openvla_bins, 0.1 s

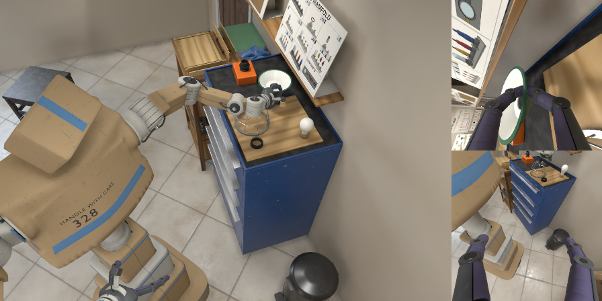R -234 334 961, 26 -20 94, 96 19 -22, 126, tips 0 -74 146, 0 74 147. L 244 -263 1560, 57 -38 73, 20 92 33, 0, tips 0 5 145, 0 -8 146. Base. Camera 1227, -3 -61 -79

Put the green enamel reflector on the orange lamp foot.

128 128 128 128 128 128 255 128 128 128 128 128 128 119 115 133 128 125 124 1 128 128 128 128 128 128 128 128 128
